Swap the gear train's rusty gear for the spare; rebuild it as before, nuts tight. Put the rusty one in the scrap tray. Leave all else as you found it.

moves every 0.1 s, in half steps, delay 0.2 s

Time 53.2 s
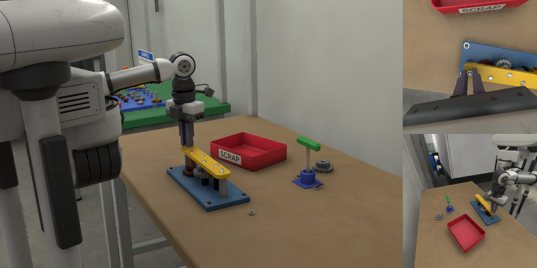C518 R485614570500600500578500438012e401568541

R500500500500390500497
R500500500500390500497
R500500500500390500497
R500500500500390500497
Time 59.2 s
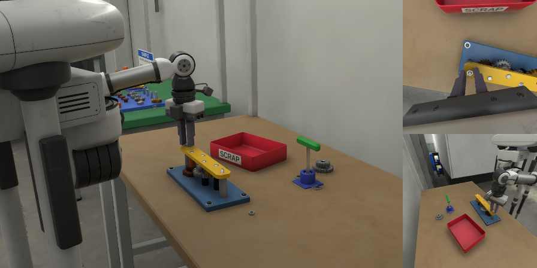C518 R485613569500600499572500431019e401570541

R500500500502500501490
hold
hold
hold
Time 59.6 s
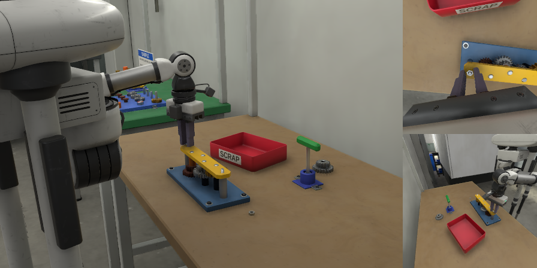C518 R485613570499600500569500428019e401570541

hold
hold
R500500500500492500497
R500500500500456500497
R500500500498416499497
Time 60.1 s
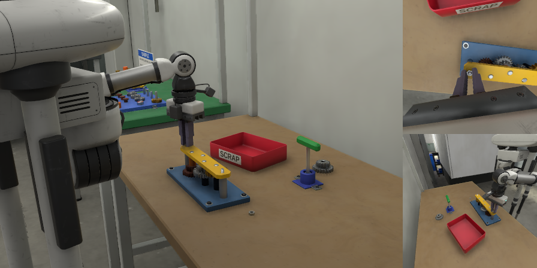C518 R485613569499600500569501428012e401570541

R500500500498394499505
R500500500500390500500
R500500500500390500500
R500500500500390500500
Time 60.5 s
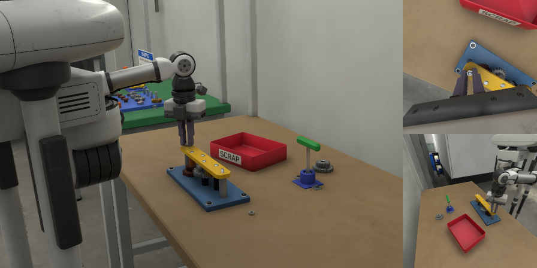C518 R485613569499600499596500471012e401568541

R500500500500390500500
R500500500500390500500
R500500500500390500500
R500500500500390500500
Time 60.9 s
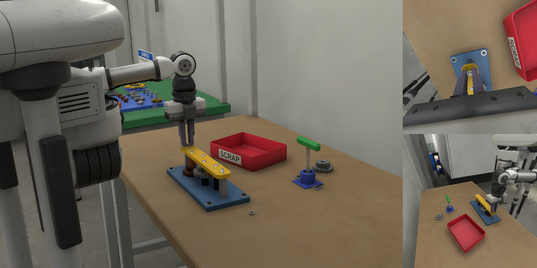C518 R485613570499600500587501549012e401563540

R500500500500390500500
R500500500500390500500
R500500500500390500500
R500500500500390500500
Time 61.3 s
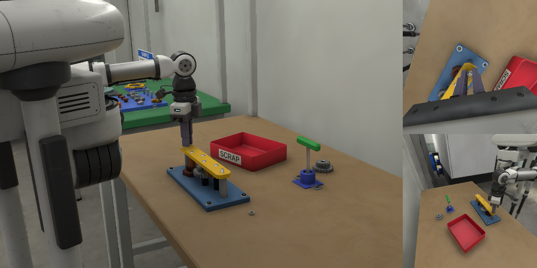C518 R485613570499600499525501597012e401558539

R500500500500390500500
R501500498500390500500
R501500498500390500500e502480494
R501500498500390500500e499504502
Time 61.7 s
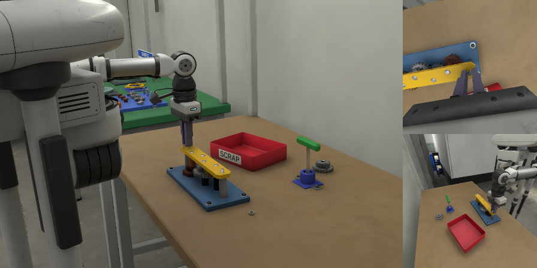C518 R485613570499600499447500585012e402552537

R501500498500390500500
R501500498500390500500e501494498
R501500498500390500500e499506502
R501500498500390500500
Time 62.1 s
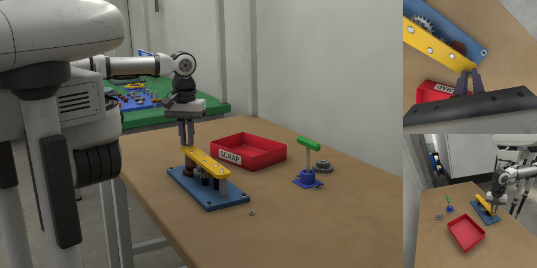C518 R485613570499600499402499521012e402550536

R501500498500390500500e502502501
R501500498500390500500e498512503
R501500498500390500500
R501500498500398500500
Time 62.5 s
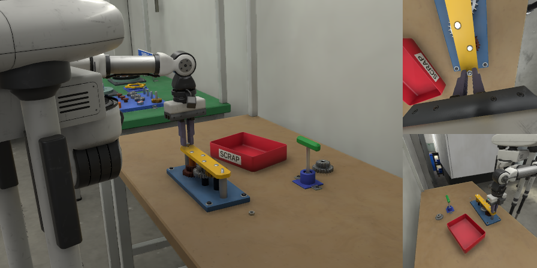C518 R485613570499600500417499444012e402549536

R501500498500436500500
R501500498500476500500
hold
hold
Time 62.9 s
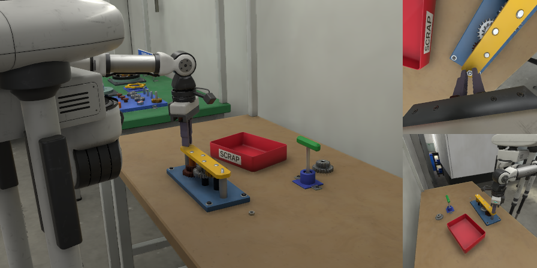C518 R485613570499600500471499404012e402547535

R501500498500500500510
R501500498500500500507
hold
hold
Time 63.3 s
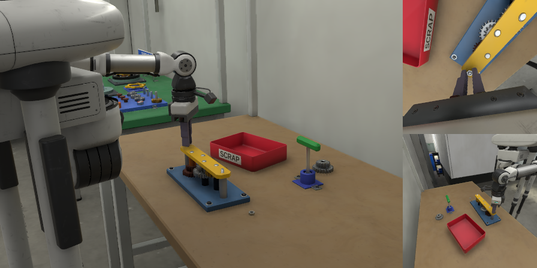C518 R485613570499600500473500404012e402547535

hold
hold
hold
hold
R500500500500510500500
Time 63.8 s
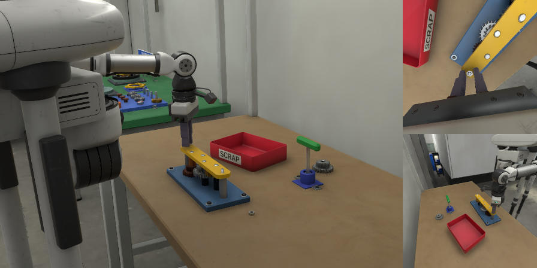C518 R485613569499600500473499404019e402547535

R500500500500546500500
R500500500500586500500
R500500500500606500500
R500500500500610500500e494538511
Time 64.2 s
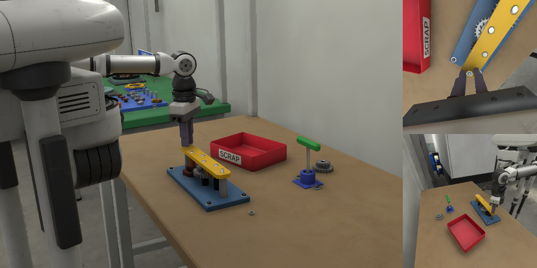C518 R485613569499600500452499412019e402548536

R499500502500610500500
R500500500500610500500
R500500500500610500500
R500500500500610500500
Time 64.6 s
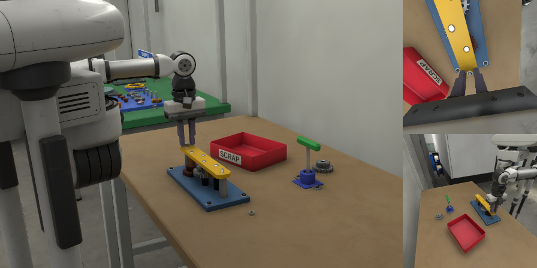C518 R485613570499600500404499473019e401555538

R499500502500610500500
R500500500500610500500
R500500500500610500500
R500500500502610501500
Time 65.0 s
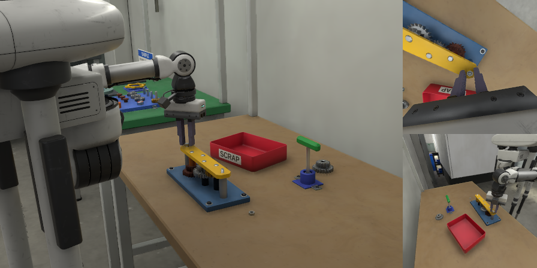C518 R485613570500600499414500551019e401560539

R500500500502610501500
R500500500500610500500
R500502500499610502500
R499500502499610502500
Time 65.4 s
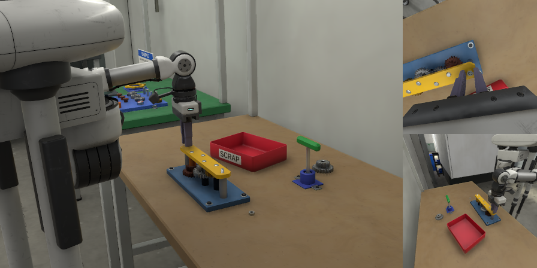C518 R485613569499600500477500597019e401564540

R500500500500610500500e502504501
R500500500500610500500e501488498
R500500500500610500500
R500500500500610500500
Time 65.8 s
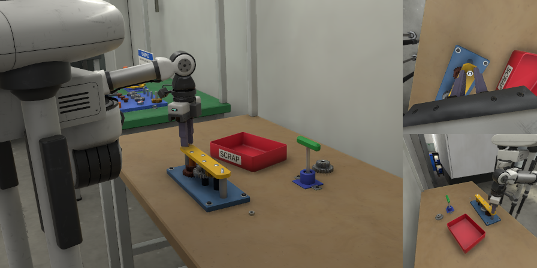C518 R485613570499600500555501584019e401567541

R500500500500610500500
R501500498500610500500e501488498
R500500500500610500500
R500500500500610500500e498496499
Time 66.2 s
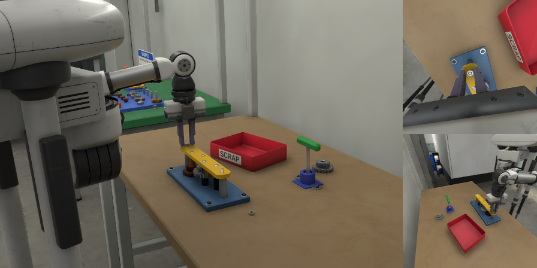C518 R485613570499600500596501528019e401568541

R500500500500610500500
R500500500500602500500
R500500500500564500500
R500500500502524501500
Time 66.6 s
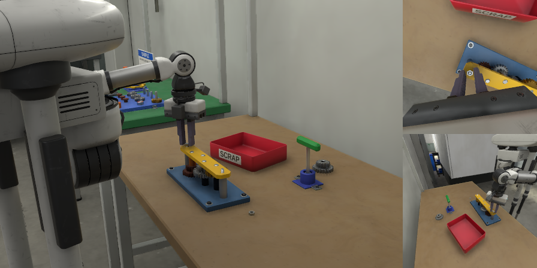C518 R485613569500600499582500443019e401567541

R500500500
R500500500500500500490
hold
hold
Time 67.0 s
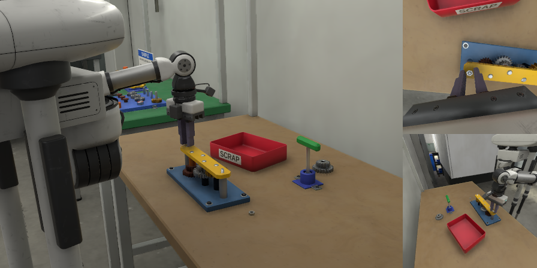C518 R485613569499600500569500428019e401568541

hold
hold
hold
R500500500500492500500
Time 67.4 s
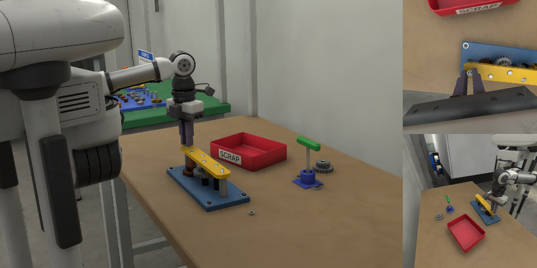C518 R485613570500600500569500428012e401568541

R500500500500456500500
R500500500500416500500
R500500500500394500500
R500500500500390500500
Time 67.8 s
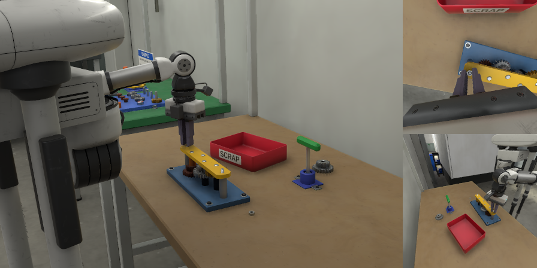C518 R485613570500600500583500444012e401568541

R500500500500390500500
R500500500500390500500
R500500500500390500500
R500500500500390500500
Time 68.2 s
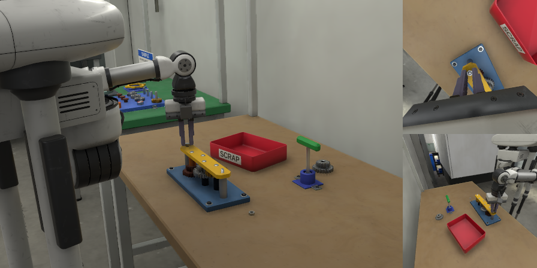C518 R485613570499600500598501521012e401564540

R500500500500390500500
R500502500500390500500
R500502500500390500500
R500502500500390500500
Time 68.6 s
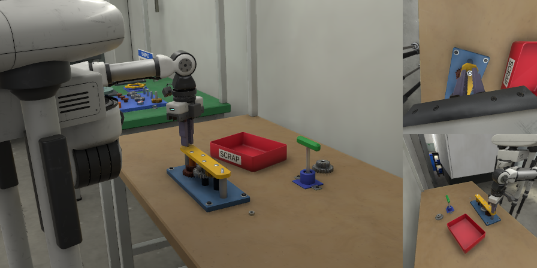C518 R485613570499600500553501585012e401559539

R500502500500390500500
R500502500500390500500
R501502498500390500500
R501502498500390500500e502484494
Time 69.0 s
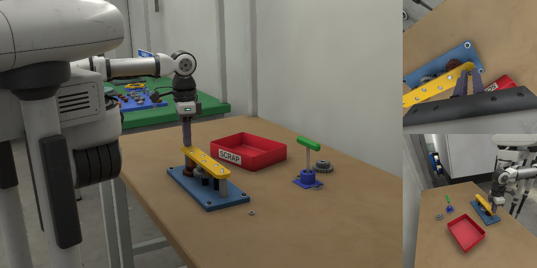C518 R485613570499600499485501599012e402553537

R501502498500390500500e497506500
R501502498500390500500
R501502498500390500500e499504502
R501502498500390500500e498510503
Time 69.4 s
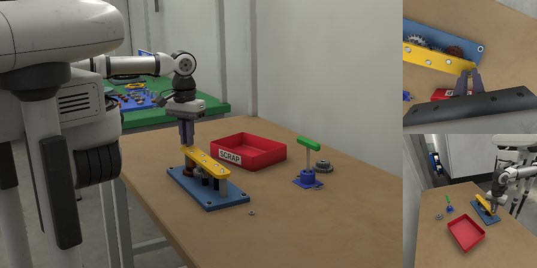C518 R485613570499600499413500549012e402550536

R501502498500390500500
R501502498500390500500e500500500
R501502498500390500500e499508502
R501502498500392500500
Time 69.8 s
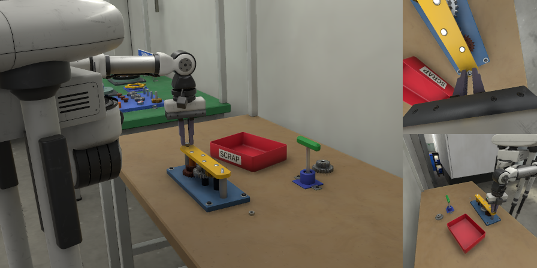C518 R485613570499600499404499471012e402549536

R501502498500392500500e500498500
R501502498500398500500e499510504
R501502498500434500500
R501502498500474500500
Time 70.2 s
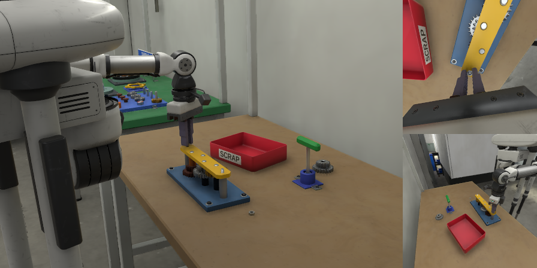C518 R485613570499600500454499411012e402549536

hold
hold
R500500500500500500500
hold
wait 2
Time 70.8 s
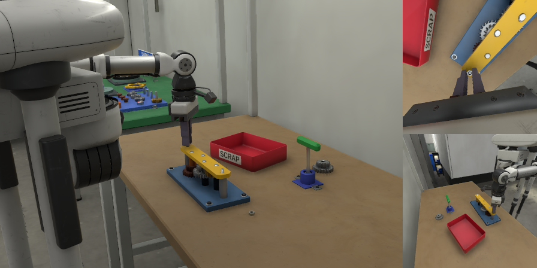C518 R485613570499600500473499404012e402550536

R500500500500500500510
R500500500500500500507
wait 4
R500500500500504500500
R500502500500538500500
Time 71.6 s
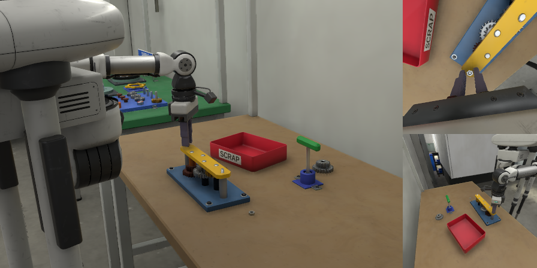C518 R485613570499600500473499404019e402550536

R501502498500580500500
R501502498500604500500
R500500500500610500500
R500500500500610500500
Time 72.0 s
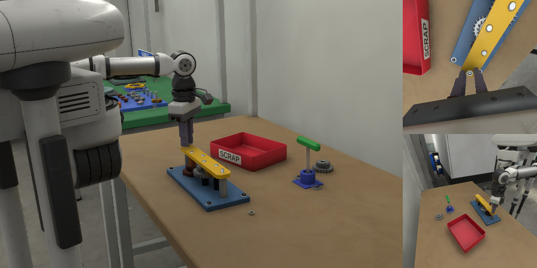C518 R485613570499600500447499415019e401552537

R500500500500610500500
R500500500500610500500
R499500502500610500500
R500500500500610500500e500530507
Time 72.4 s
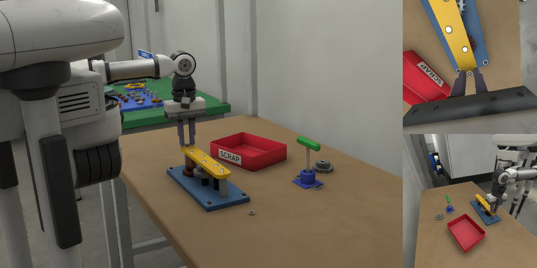C518 R485613569499600500402499479019e401557538

R500500500500610500500
R500502500500610500500
R500500500500610500500
R500500500500610500500
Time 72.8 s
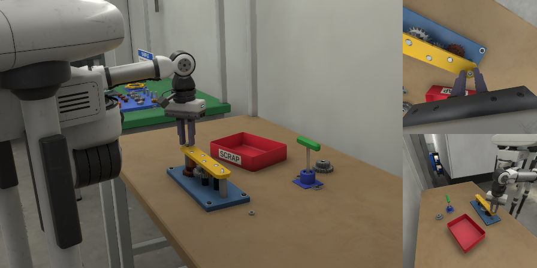C518 R485613569500600499417500556019e401563540

R500500500502610501500
R500500500500610500500
R500500500500610500500e501490498
R500500500500610500500
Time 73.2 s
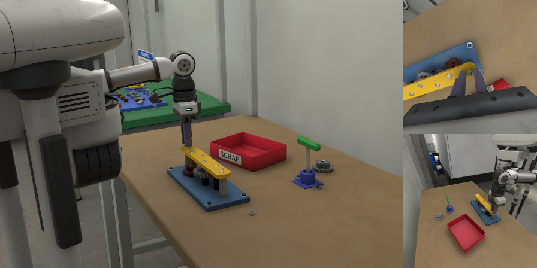C518 R485613570499600500483500599019e401567540

R500500500500610500500
R500500500500610500500
R500500500500610500500e503508502
R500500500502610501500e498480496
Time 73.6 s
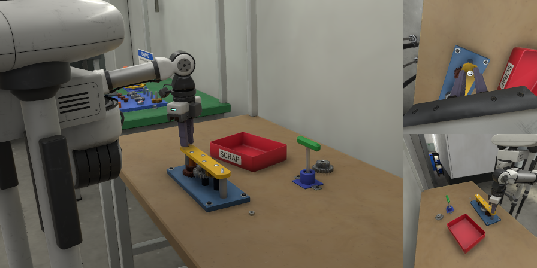C518 R485613569500600499559501581019e401567541

R500500500502610501500
R500500500500610500500
R500502500499610502500
R500500500499610502500
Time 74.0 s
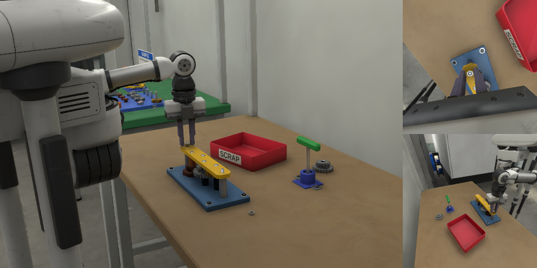C518 R485613570499600500599501513019e401566540

R500498500500608500500
R500500500500574500500
R500502500500532500500
R500500500
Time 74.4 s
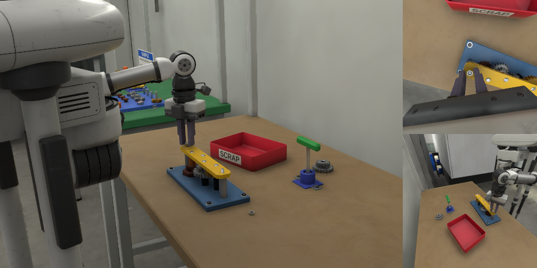C518 R485613569499600499578500438019e401570541

R500500500500500500488
hold
hold
hold
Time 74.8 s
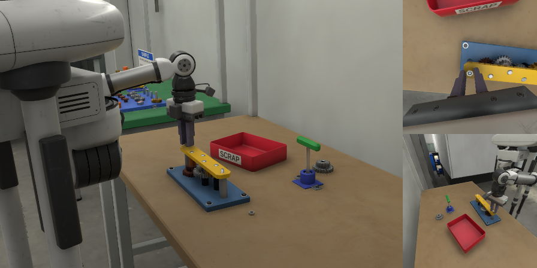C518 R485613569499600499569500428019e402571541

hold
hold
R500500500500496500500
R500498500500462500500
R500498500500420500500
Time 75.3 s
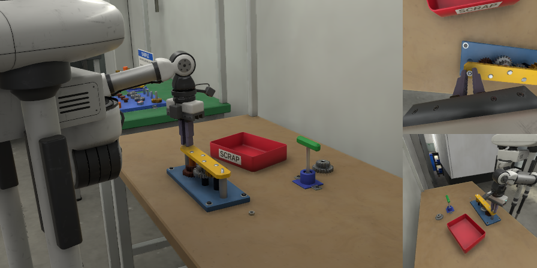C518 R485613569499600499569500428012e402570541

R500498500500396500500
R500498500500390500500
R500498500500388500500
R500498500500388500500
